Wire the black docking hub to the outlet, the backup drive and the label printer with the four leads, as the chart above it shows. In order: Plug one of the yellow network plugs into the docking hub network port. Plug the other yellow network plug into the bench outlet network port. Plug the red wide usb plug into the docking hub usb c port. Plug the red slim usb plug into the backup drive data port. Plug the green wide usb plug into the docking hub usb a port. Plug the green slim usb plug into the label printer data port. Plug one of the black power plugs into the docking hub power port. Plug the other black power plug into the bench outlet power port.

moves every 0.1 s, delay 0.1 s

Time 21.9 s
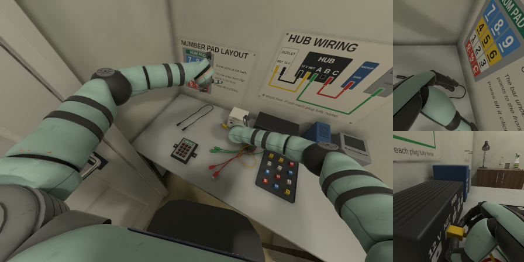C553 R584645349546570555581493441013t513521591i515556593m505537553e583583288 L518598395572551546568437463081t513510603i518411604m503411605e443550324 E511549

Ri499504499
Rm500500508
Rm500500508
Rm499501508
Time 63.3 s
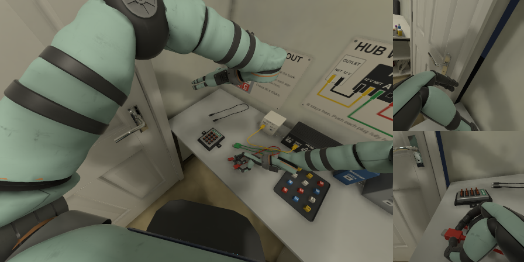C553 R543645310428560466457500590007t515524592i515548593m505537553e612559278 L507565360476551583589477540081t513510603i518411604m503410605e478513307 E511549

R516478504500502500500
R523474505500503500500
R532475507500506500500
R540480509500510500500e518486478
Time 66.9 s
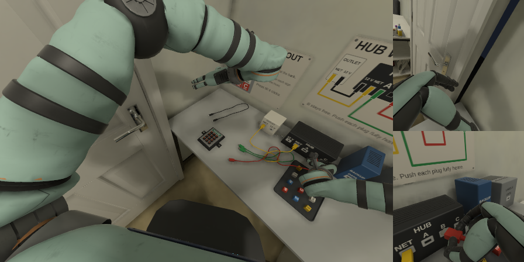C553 R626633310523562575597496474006t516524592i515548593m505537553e630560245 L507565360476551583589476540081t513510603i518411604m503410605e477513307 E511549

R507505493500519499500
R508507494500518499500
R508509495500518499500
R508511496500518499500
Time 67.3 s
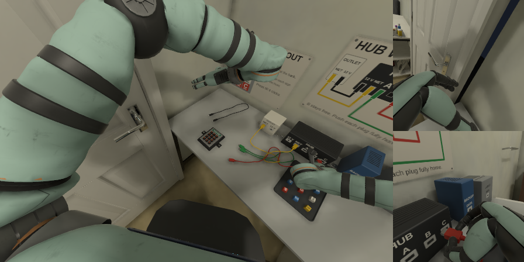C553 R630637308544561566585495448006t516524592i515548593m505537553e627567249 L507565360476551583589476540081t513510603i518411604m503410605e477513307 E511549

R507511497500515500500
R506509498500513500500
R504506498499510500500
R502504498499507500500
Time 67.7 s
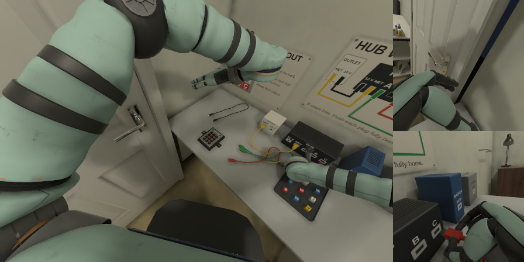C553 R634642306556562555573495432007t516524592i515548593m505537553e624573253 L507565360476551583589477540081t513510603i518411604m503410605e477513307 E511549

R501501499500504500500
hold
R499498499
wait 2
R501499502499500500500
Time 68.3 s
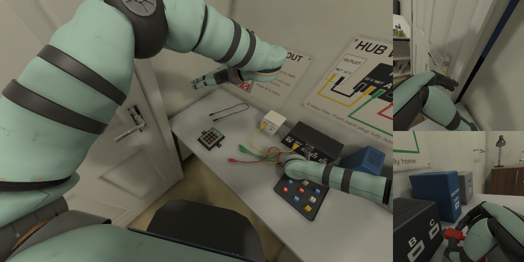C553 R635643306558562553571495430007t516524592i515548593m505537553e624574253 L507565360476551583589476540081t513510603i518411604m503410605e477513307 E511549

R504500504499500501500
R505500504499500501500
R504499503499500501500
R501498502
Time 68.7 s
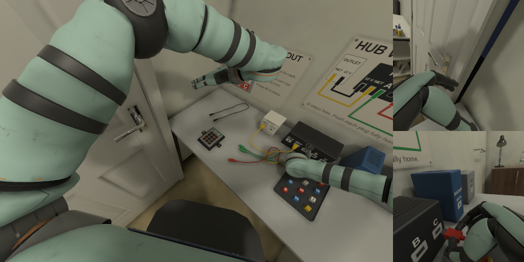C553 R636644308557563552571494430007t516524592i515548593m505537553e623573254 L507565360476551583589476540081t513510603i518411604m503410605e477513307 E511549

R500498500
hold
hold
hold
R500498500499500500500
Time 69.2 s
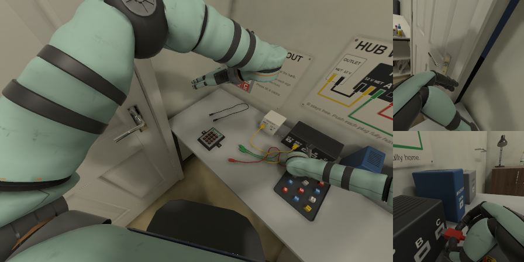C553 R637644308557564552571494430007t516524592i515548593m505537553e623573254 L507565360476551583589476540081t513510603i518411604m503410605e477513307 E511549

hold
R501498501499500500500
R501498501
R501498501
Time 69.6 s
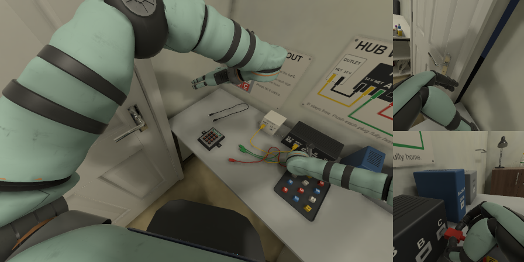C553 R638644309557565551571493430006t516524592i515548593m505537553e623573255 L507565360476551583589476540081t513510603i518411604m503410605e477513307 E511549

R501498502
hold
hold
R500498501500502500500
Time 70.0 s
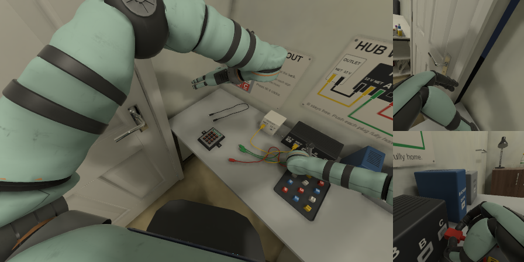C553 R638644310557565551571493430007t516524592i515548593m505537553e623573255 L507565360476551583589476540081t513510603i518411604m503410605e478513308 E511549

R500498501500505499500t500521487i505477482
R501498503501506499500t502526483i507474477
R502498504501506500500t502526482i507473476m500501500
R503497504500506500500
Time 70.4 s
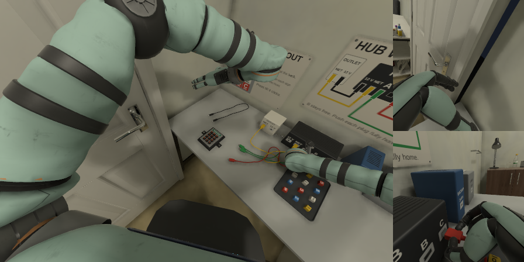C553 R639644310561564546565494424006t514524592i515548594m505537553e622575257 L507565360476551583589476540081t513510603i518411604m503410605e478513308 E511549

R504498505500505499500i507473475
R505498506501503499500
R506498506
Rt506523484i508471473m500500499
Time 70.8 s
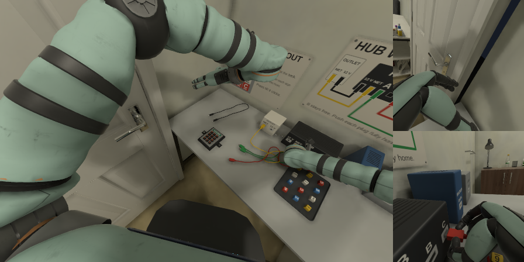C552 R640644311563564544561494421005t511527590i515551594m505538553e621575259 L508565361477550583589476539081t513510603i518411604m503410605e478513308 E511549

hold
hold
R503499502
hold
R502499501
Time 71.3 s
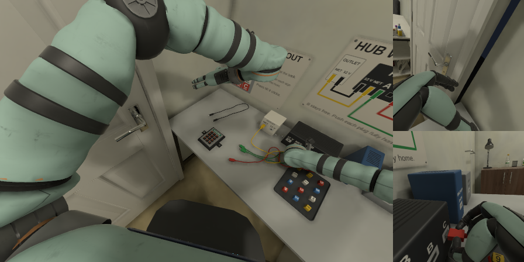C553 R640644311563564544561494421005t511527590i515551595m505538552e621575259 L508565361476551583589476540081t513510603i518411604m503410605e478513308 E511549

hold
hold
hold
R501497502
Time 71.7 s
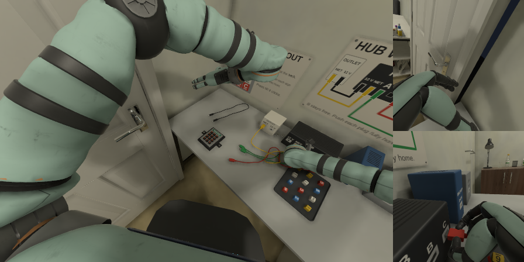C553 R639644311563564544561494421005t511527590i515551595m505538552e621575259 L508565361476551583589476540081t513510603i518411604m503410605e478513308 E511549

R500497503500501500500
R501498503500502500500
R502499502
R503499503500501499500
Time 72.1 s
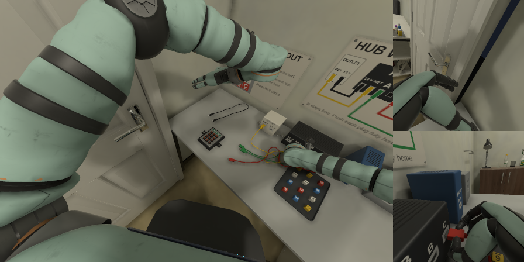C553 R639644311564564543560494420005t511527590i515551595m505538552e621576259 L507565361476550583589476540081t513510603i518411604m503410605e478513308 E511549

R504498505
R505498506
R506498506
hold
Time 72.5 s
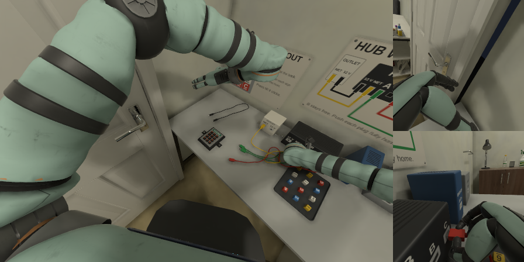C552 R640643312564564542559494420005t511527590i515551595m505538552e621576260 L508565361477550583589476539081t513510603i518411604m503410605e479513308 E511549

hold
R504499504
R503499503
R502499502
R501499501
hold
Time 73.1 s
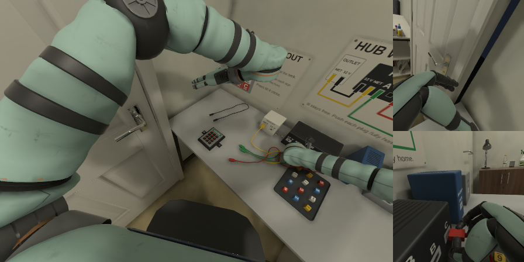C553 R640643312564564542559493420005t511527590i515551595m505538552e621576260 L508565361476551583589476540081t513510603i518411604m503410605e478513308 E511549

hold
hold
R501498503
R501497504
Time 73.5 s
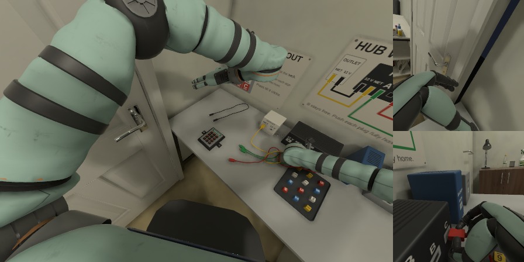C553 R640643312564564542559493420005t511527590i515551595m505538552e621576260 L508565360476550583589476540081t513510603i518411604m503410605e478513308 E511549

R501498503
R502499502
R503499503
R503498504
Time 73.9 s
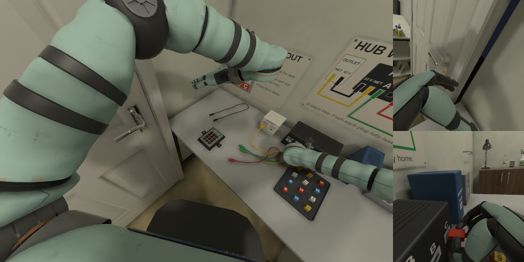C553 R640644312564564542559493420005t511527590i515551595m505538552e621576260 L508565361476550583589476540081t513510603i518411604m503410605e478513308 E511549

R504498506
R506499507
hold
hold
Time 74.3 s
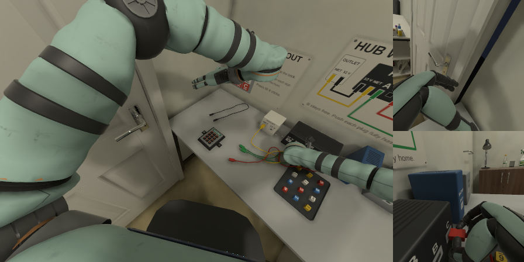C552 R640644313564564542559494420005t511527590i515551594m505538552e621576261 L508565361477550583589476539081t513510603i518411604m503410605e479513308 E511549

R504498504
R502498502
R501499501
R501499500
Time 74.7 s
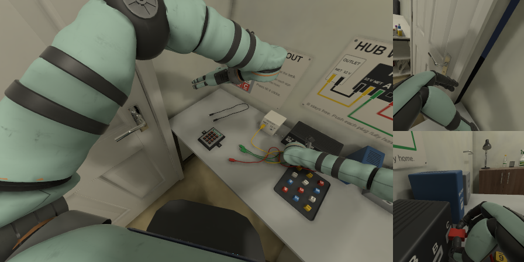C553 R640643312564564542559493420005t511527590i515551594m505538552e620576260 L508565361476551583589476540081t513510603i518411604m503410605e478513308 E511549

hold
hold
E492499
E468497
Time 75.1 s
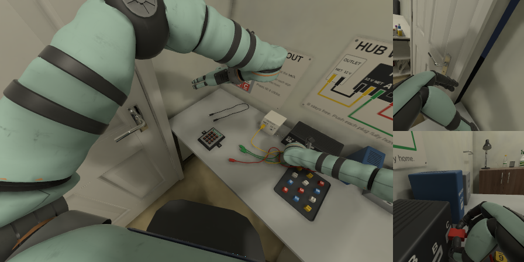C553 R639643313564564543560493420005t511527590i515551594m505538552e620576260 L507565360476551583588476540081t513510603i518411604m503410605e478513307 E511549

E436494
E404490
E385488
E382488
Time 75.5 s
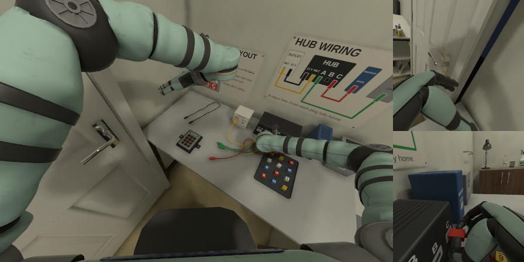C550 R603644356545564562584493446005t511527590i515551594m505538552e603576300 L462566354449551569569476568081t513510603i518411604m503410605e453513295 E490547

R500498501 E397490
Ri507470474 E427493
hold
hold
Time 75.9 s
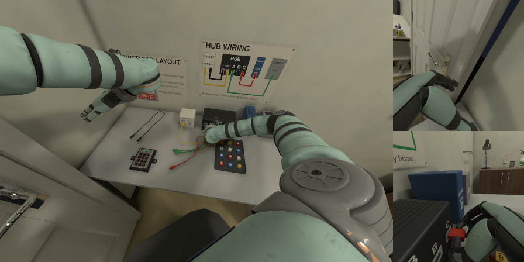C548 R551645384520564574598493479005t511527590i515551594m505538552e571577332 L420566332427551546540476589081t513510603i518411604m503410605e433514273 E469545

hold
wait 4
R500498499
hold
hold
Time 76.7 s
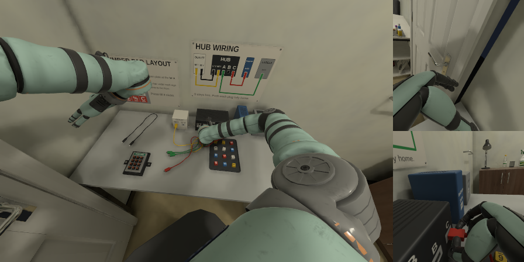C548 R548645385518564575598493481005t512527590i515551594m505538552e569577333 L418567330426551545538476589081t513510603i518411604m503410605e432514271 E468544

hold
R500498499
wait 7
Rt505520489i505474481
Rt502508496i502488494
Rt500499500i500501500
hold
Rt500498500i499503500
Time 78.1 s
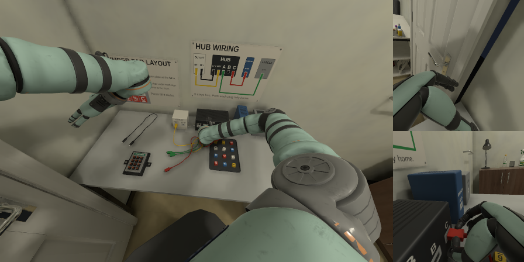C548 R548645385518564575598494481006t512526590i516551595m505538552e569577333 L418566330426550545538476589081t513510603i518411604m503410605e432514271 E468544

Rt500497500i500502500
Rt500494500i499506499m500500501
Rt501493500i499508498m500499505
Rt502497500i499505498m500498506
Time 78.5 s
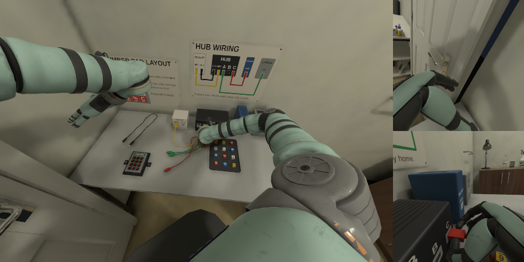C548 R548645385519564575598493481013t512521590i515556594m505538553e569577333 L418567330426551545538477589081t513510603i518411604m503410605e432514271 E468544

Ri499501498m500499506
Rm500499504
Rt501501500m500499504
R499497498m500500504
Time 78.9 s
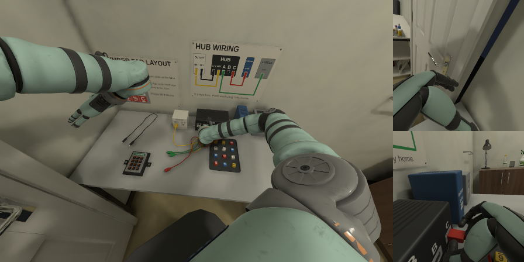C548 R548645385518564575598493481015t513519590i514559592m505536560e569577333 L418567330426551545538476589081t513510603i518411604m503410605e432514271 E468544

R498490495m500501504
R496482491
R491476486500498500500m500501500
R487475482501495500500
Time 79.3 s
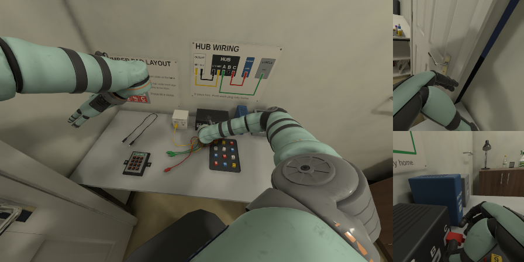C548 R546640382518564575598494482015t514520590i514559592m505536564e571574333 L418567330426551545538477589081t513510603i518411604m503410605e432514271 E468544

R482479481502489500500m500500499
R478484481502485500500
R477486482502483500500
R478489482501482500500
